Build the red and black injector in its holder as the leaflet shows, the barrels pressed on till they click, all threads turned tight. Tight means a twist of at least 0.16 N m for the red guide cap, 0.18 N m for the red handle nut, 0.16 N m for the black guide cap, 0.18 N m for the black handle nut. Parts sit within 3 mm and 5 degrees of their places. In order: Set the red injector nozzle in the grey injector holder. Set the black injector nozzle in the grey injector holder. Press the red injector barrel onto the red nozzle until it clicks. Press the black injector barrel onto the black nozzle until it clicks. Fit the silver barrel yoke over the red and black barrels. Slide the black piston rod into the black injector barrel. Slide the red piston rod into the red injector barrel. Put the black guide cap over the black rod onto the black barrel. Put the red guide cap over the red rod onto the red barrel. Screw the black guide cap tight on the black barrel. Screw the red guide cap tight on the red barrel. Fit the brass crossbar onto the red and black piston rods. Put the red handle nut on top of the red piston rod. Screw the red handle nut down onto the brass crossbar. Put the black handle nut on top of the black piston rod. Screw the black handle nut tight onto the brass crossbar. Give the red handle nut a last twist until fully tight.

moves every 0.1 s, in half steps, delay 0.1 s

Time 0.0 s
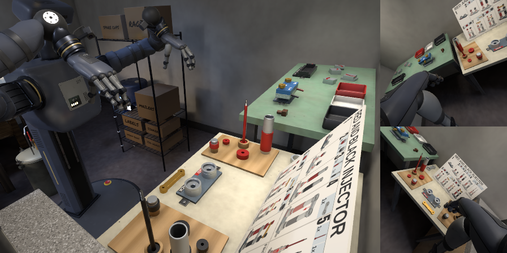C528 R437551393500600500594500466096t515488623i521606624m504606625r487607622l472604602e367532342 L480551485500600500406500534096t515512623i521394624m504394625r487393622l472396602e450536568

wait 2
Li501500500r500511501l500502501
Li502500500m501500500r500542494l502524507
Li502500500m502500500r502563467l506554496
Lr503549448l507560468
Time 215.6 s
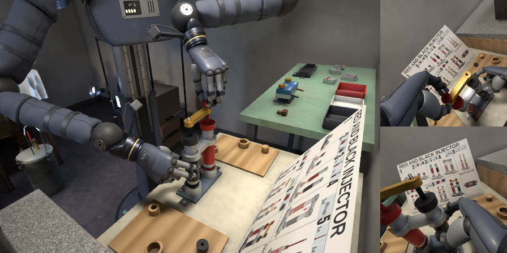C528 R491590368570557543553500415030t515525624i524570625m507569624r490543556l478542551e370538385 L504551387500600499443501582023t515472625i524435626m506434626r490460566l479461559e565496439

Lt501485495i499510497m500507497r500500498l500499498
Lt502474490i498514495m499511494r500500497l501500497
Lt503473489i498515495m499512494r500500497l501499497
Lt503472489i497515495m499513495r500500497l501499498
Lt503472488i497516494m500513494r500500497l501500498
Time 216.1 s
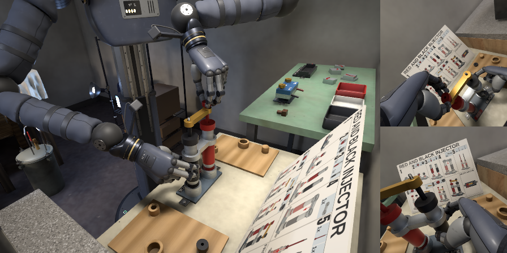C528 R491590368570557543553500415030t515525624i524570625m507569624r490543556l478542551e370538385 L504552387500600499443501583017t515469624i524437625m505436624r490460563l479460556e565496439

Lr500500497l500500498
Lt503473489r500500497l500500498
Lt503474490m500512495r500499497l500500498
L502504499
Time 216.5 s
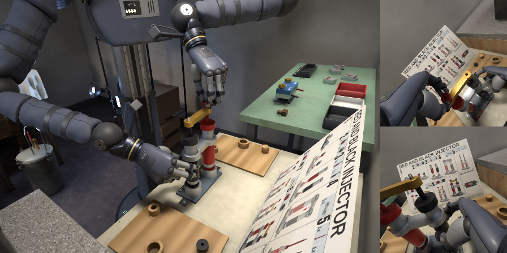C528 R491590368570557543553500415030t515525624i524570625m507569624r490543556l478542551e370538385 L504552387500600499443501583017t515469624i524437625m506436624r490460559l479460554e565496439

L502508499502502501500t503476491i498514495m500511496r500499498l500499498
L502510501502536501500
L502510501502582501500t503474490i497515495m500512495r500499499
L505508503502606501500t502475490m500511495l500499499e553452579
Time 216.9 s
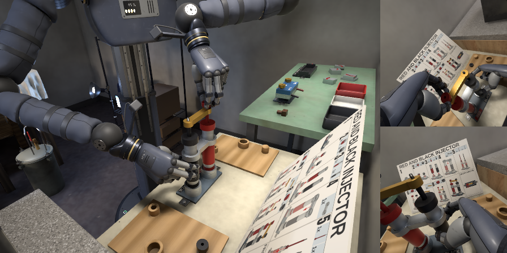C528 R490590368570557543553500415030t515525624i524570625m507569624r490543556l478542551e370538385 L504552386500600499453500588017t516469624i525437625m506436624r490459557l478459552e567495441

L505508503502610501500e545442570
L504510501500598500500t502474490r499499499e529444547
L502510499499584502500t503472488i497516494m500512495e510436515
L502508501501576502500t503471488i497517494
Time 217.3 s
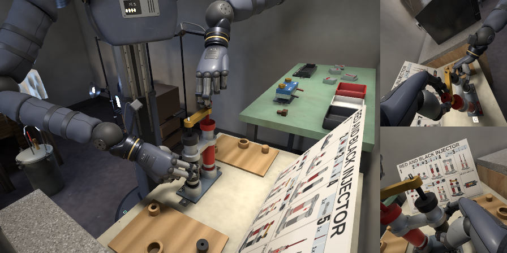C528 R491590368570557543553500415030t515525624i524570625m507569624r490543556l478542551e370538385 L504552387501600500535500594018t516469624i524437625m506437624r490458556l478458551e576483454

L504508499502566501500m499513495r500499500
L505508497500556500500t503469487
Ri498481494m499484494 L505508497500550500500e495488488
L505508497500550500500e499530496
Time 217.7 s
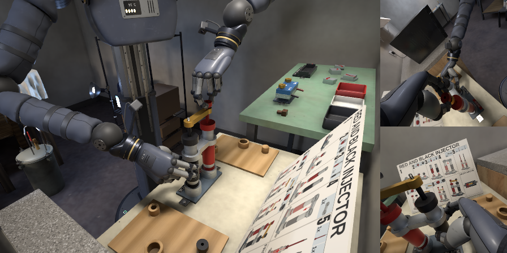C528 R491590368570557543553500415030t515525624i524570625m507569624r490543556l478542551e370538385 L505552386501600500574500567017t516469624i523437625m505437624r490457556l478458551e575469452

Re500502500 L504508499502556501500t502471488
L502508499502568501500
L501508498502576501500
L501508498502588501500
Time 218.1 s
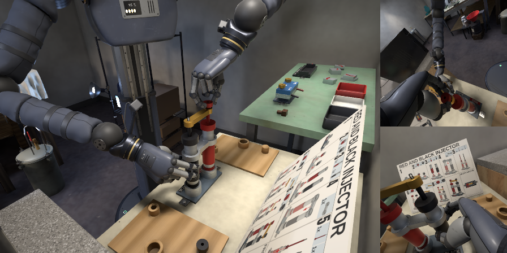C528 R491590368570557543553500415030t515525624i524570625m506569624r490543556l478542551e370538385 L505552386501600500596500527017t516469624i523437625m505437624r490457556l478458551e574477450

L501508498500602500500t501472489i498517494m501511496e459534435
L499508498500610500500e447520421
L499508498502612501500e436510416
L499508498502610501500e432506422
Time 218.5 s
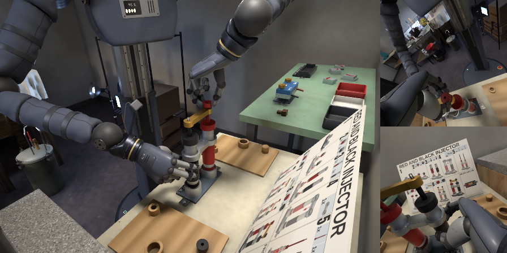C528 R491590368570557543553500415030t515525624i524570625m506569624r490543556l478542551e370538385 L505552386500600499588499453017t515469624i524437625m506437625r490457556l478458551e566483437

L499508498500610500500t502474490i497515495e432498430
L500508500501612498500t501475491m499511496e430498436
L500508500501612498500t501476491m499510496e437492448
L498508499501612498500i498514495e445486458
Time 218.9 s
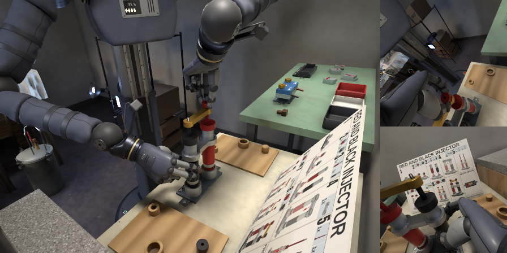C528 R491590368570557543553500415030t515525624i524570625m506569624r490543556l478542551e370538385 L504552386500600500524500403018t515470624i524437625m506437625r490457556l478458551e552483422

L498508499501612498500e453486467
L498508499502582499500t502475491i498515495e468488479
L501508498502536501500t502473489m500511495
L502508499500510500500
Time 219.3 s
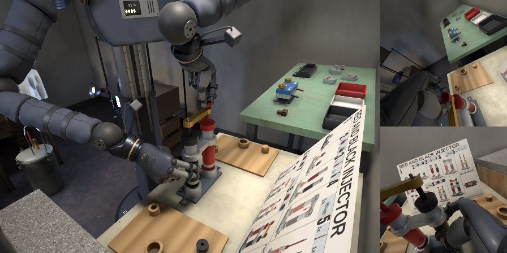C528 R490590368570557543553500415030t515525624i524570625m506569624r490543556l478542551e370538385 L504552386500600500459500409017t515469624i524437625m506437625r490457556l478458551e542480415

hold
Lt502472488i497516494m500512495
hold
Lt502471488i496517494e503520503
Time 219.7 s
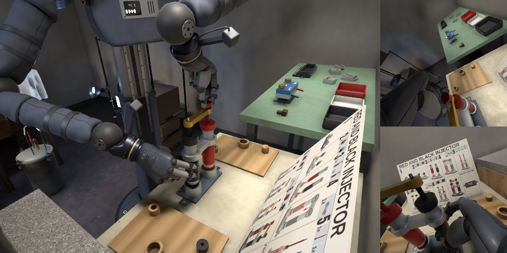C528 R491590368570557543553500415030t515525624i524570625m506569624r490543556l478542551e370538385 L504552386501600500457500410017t515469623i525437625m506436624r490457556l478458551e542479415

Lt503471488m499513495e508540508
Le506538508
hold
hold
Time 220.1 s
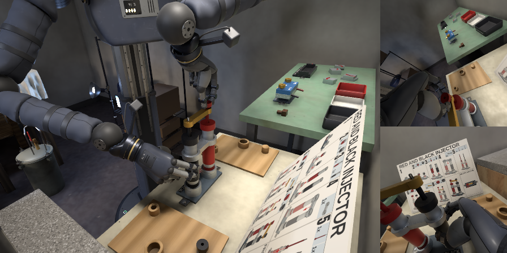C528 R491590368570557543553500415030t515525624i524570625m506569624r490543556l478542551e370538385 L504552386500600500457500410017t514469623i523437625m505436624r490457556l478458551e543485416

L498502499t503477491i498514495m500510496
L500498500500492500500t501491498i499505499m500504499e501486498
L502498499499454502500t500501500i500499500m500499500e511484505
L501498498499412502500t500502500i500498500m500498500
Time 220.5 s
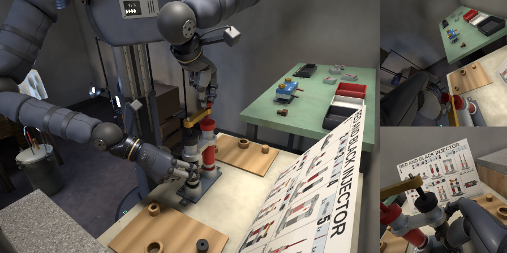C528 R491590368570557543553500415030t515525624i524570625m506569624r490543556l478542551e370538385 L504552386501600500464500407019t514470624i523436625m505436625r490457556l478458551e543484416

L502500499500394500500t500502500i500497500m500497500e541516532
L504500499500390500500t500503500i500497500m500497500
L504500499499390502500t501505500i500495500m501495500r500500503l500501501
L504500501499392502500m501497500r500500504l501502505
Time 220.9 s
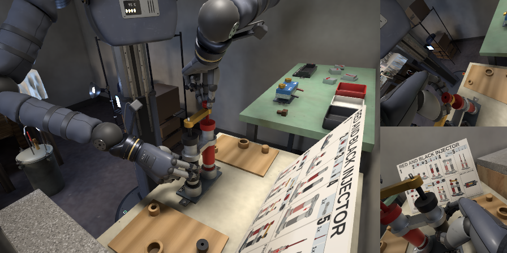C528 R491590368570557543553500415030t515525624i524570625m506569624r490543556l478542551e370538385 L504552385501600500532500405025t514473624i523433626m505432625r490457556l478458551e551486422

L503502503500392500500m501499500r500501504l500501504e567510574
L503502503500390500500r500504505l501502504
L501500502500390500500t500500501r500503504l501501504e560498585
L501500502498394501500i500501500r500502503l501501504e552488582
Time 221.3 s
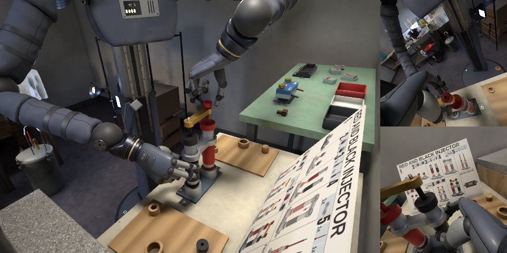C528 R491590368570557543553500415030t515525624i524570625m506569624r490543556l478542551e370538385 L505552386501600501596499471032t515477624i524429626m506430625r490460562l478461556e566489438

L501500502498404501500r500500502l500500502
L501500502498414499500l500500501e529474553
L500500500500422500500r500499501
L499500502499432502500r500499501l500500501
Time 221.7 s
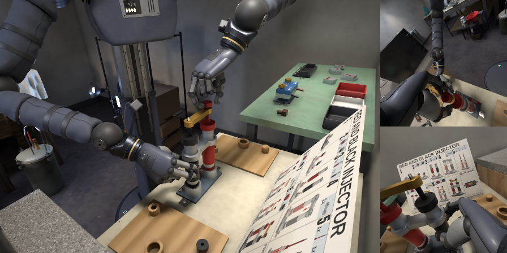C528 R491590368570557543553500415030t515525624i524570625m506569624r490543556l478542551e370537385 L505552386501600500592499540032t515477625i524430626m506430625r490460565l479461559e575485452

L499500502500438500500e506466510
L498500501500440500500
L498500501500438500500
L499502502500432500500
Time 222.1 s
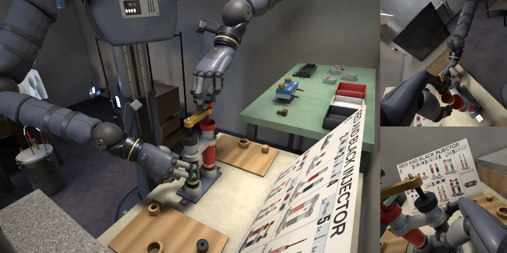C528 R491590368570557543553500415030t515525624i524570625m506569624r490543556l478542551e370538385 L505552387500600500567500574032t515477625i524430626m506430625r490460566l478461560e577479456

L501500498500430500500
L501500498500420500500
L499500498500404500500e473550455
L499500498498392499500
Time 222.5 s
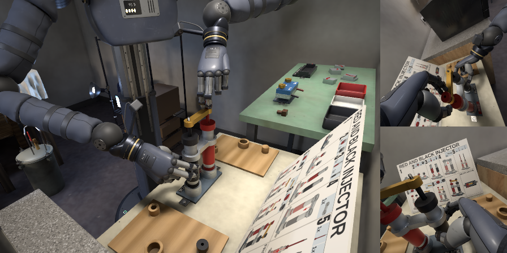C528 R491590368570557543553500415030t515525624i524570625m506569624r490543556l478542551e370538385 L505552387500600501510499600032t515477625i524430626m506430625r490460566l478461560e576488455

L499500498499390498500e442552416
L499502498501414498500
L499502498501458498500
L500500500
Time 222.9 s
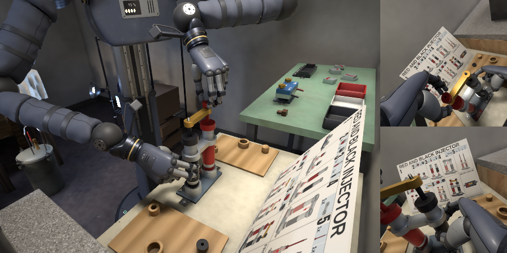C528 R491590368570557543553500415030t515525624i524570625m506569624r490543556l478542551e370538385 L504552386500600499444500583032t515477625i524430626m506430625r490460566l478461560e565499441

hold
hold
hold
Lt500495500i500505500m500503501
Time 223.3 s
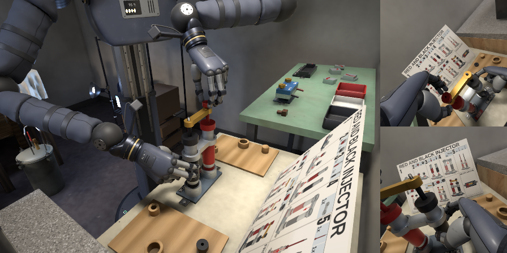C528 R491590368570557543553500415030t515525624i524570625m506569624r490543556l478542551e370538385 L504551387500600499443501582032t515477625i524430626m506430625r490460566l478461560e564500440

Lt500494500m500504501
Lt500494500i500506500m500505500
Lt500495500i500502500m500506500
Lt502486496i499507498m500506497r500500499l501500499
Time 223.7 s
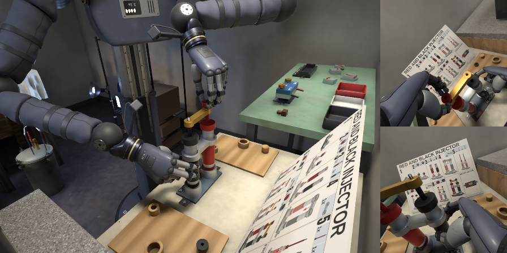C528 R491590368570557543553500415030t515525624i524570625m506569624r490543556l478542551e370538385 L504551387500600500443501582023t515472625i524434626m506434626r490460566l478461560e564500440

L500502500t503474489i498513495m500511494r500500497l501500497
Lt503476491m500510495
Li498514496m499512496r500500497l501500497
Lt503474490i498516495m499514495r500500497l501499497
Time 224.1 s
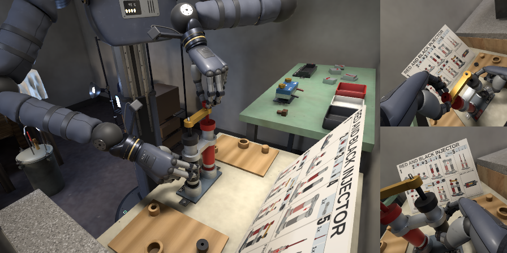C528 R491590368570557543553500415030t515525624i524570625m506569624r490543556l478542551e370538385 L504552387500600500443501582018t515469624i524435625m506436625r490460563l479461557e564500440

Lt503472489
Lt503473490m500513495r500500497l500500498
L501506498t502475490i497514495m500511495l500500498
L500510500500508500500t502477492i497513496m500510496r500499497l500500498
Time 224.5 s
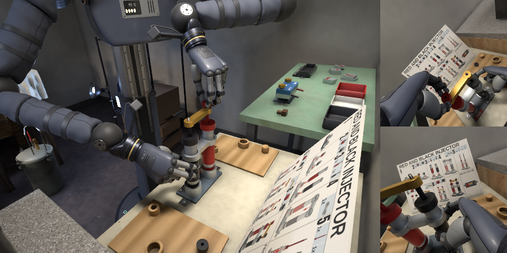C528 R491590368570557543553500415030t515525624i524570625m506569624r490543556l478542551e370538385 L504552387500600499443501582018t515469624i524436625m506436625r490460560l479461554e564500440

L502510501502546501500i498512496l500499498e534476536
L504510501502588501500t502475491i498513496m500511496e555454566
Rt501534487m499485495 L506510502502608501500t502473489i498515495m500512495r499499499l500499499e555448579
L505510503502608501500t503472489l500499499e542446567
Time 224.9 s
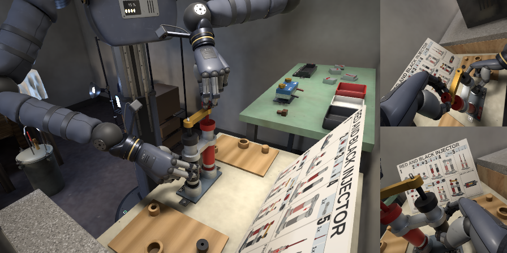C528 R491590368570557543553500415030t515525624i524570625m506569624r490543556l478542551e370538385 L504552386501600500484500599018t515469624i524436625m506437625r490459557l479460552e570494447

L504510501501596502500r500499499e526438540
L502508499501582502500r500499499l500499499e514436516
L504508499502574501500e503438495
L504508499502566501500
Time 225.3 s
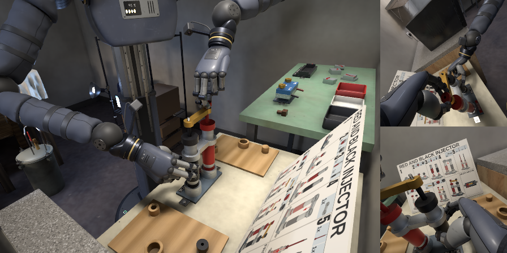C528 R491590368570557543553500415030t515525624i524570625m506570624r490543556l478542551e370538385 L504552387500600500545500589017t516469624i524436625m506437625r490458556l478459551e576481455

L505508497499558502500
L505508497499554502500t501473489r500499500
L505508497500554500500e493512486
L502508499502562501500e493532481
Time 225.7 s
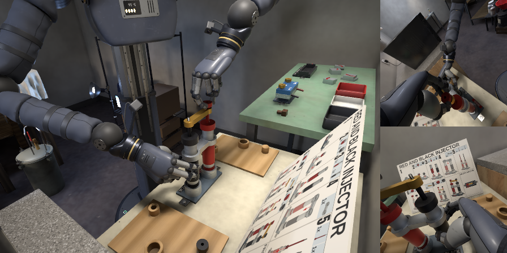C528 R491590368570557543553500415030t515525624i524570625m506570625r490543556l478542551e370538385 L505552386500600500583500556017t516469624i524436625m506437625r490457556l478458551e575473452

L501508498502572501500e488542474
L501508498500578500500
L501508498500590500500
L501508498502604501500e453528427
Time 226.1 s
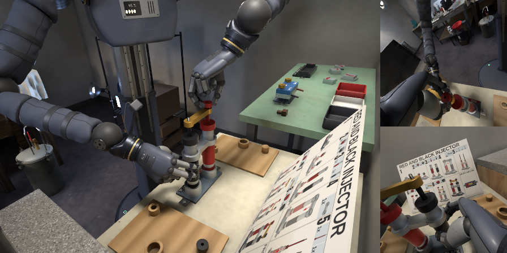C528 R491590368570557543553500415030t515525624i524570625m506570625r490543556l478542551e370538385 L505552386500600499600500505017t515469624i524436625m506437625r490457556l478458551e573480447

L501508498502612501500e441516418
L499508498502612501500e433508418
L499508498501612498500e428504421
L499508498501612498500e431498434
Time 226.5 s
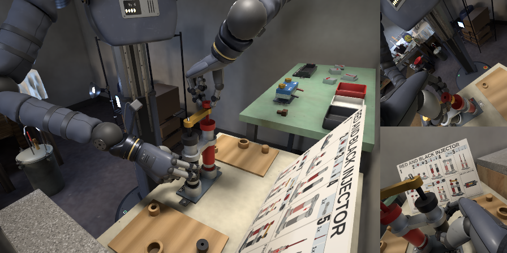C528 R491590368570557543553500415030t515525624i524570625m506570625r490543556l478542551e370538385 L504552386500600500571500430017t515469624i524436625m506437625r490457556l478458551e561483431

L501508498501610498500e435494443
L501508498501610498500e440490453
L500508500501612498500e450486464
L498508499502604501500e460484473
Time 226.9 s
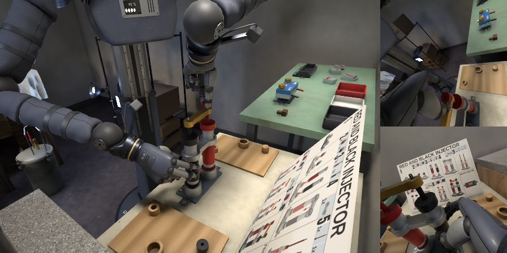C528 R491590368570557543553500415030t515525624i524570625m506570625r490543556l478542551e370538385 L504552386500600499495499400017t515469624i524436625m506437625r490457556l478458551e547482419

L501508498502564501500
L501508498501524498500
hold
hold
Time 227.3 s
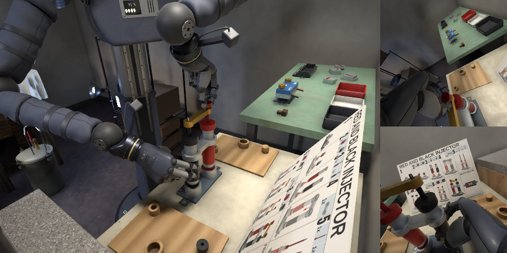C528 R491590368570557543553500415030t515525624i524570625m506570625r490543556l478542551e370538385 L504552386501600500457500410017t515469624i524436625m506437625r490457556l478458551e542479415

hold
Le503522503
Le508544508
Le510548511
Le506542510
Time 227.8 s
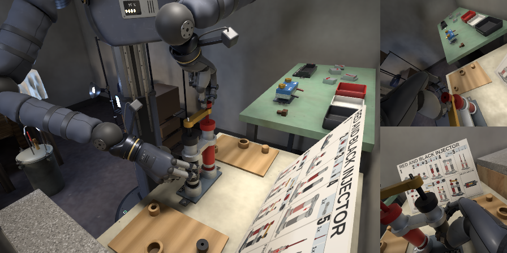C528 R491590368570557543553500415030t515525624i524570625m506570625r490543556l478542551e370538385 L504552386501600500457500410017t515469624i524436625m506436625r490457556l478458551e543483416

hold
Rt502533488
hold
Lt501474490m500511496
hold
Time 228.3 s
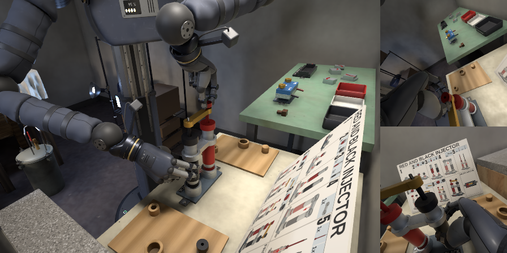C528 R491590368570557543553500415030t515525624i524570625m506570625r490543556l478542551e370538385 L504552386501600500457500410017t515469624i524436625m506436625r490457556l478458551e543488417

L501506498t500482494i498510497m500507497
L501502498t500496499i499502499m500502499e502492501
L501498498499486502500t500501500i500499500m500499500e501478496
L502498501499444502500t500502500i500498500m500498500e512470503
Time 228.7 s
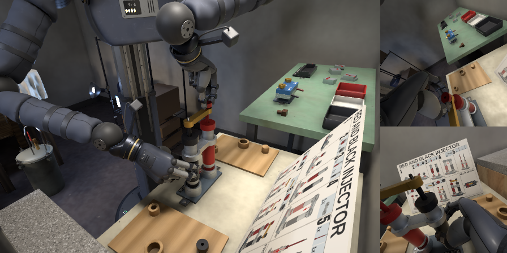C528 R491590368570557543553500415030t515525624i524570625m506570625r490543556l478542551e370538385 L504552386501600500458500409020t515470624i524435625m506435625r490457556l478458551e543487417

L504498499500408500500t500503500i500497500m500497500e528484518
L505500497500392500500t500505500i500495500m500496500r500501501l500500501
L504500499499390502500t500505500m500496500r500502503l500502504e553514541
L504500501499392502500i499498500m500498500r500503504l501503504
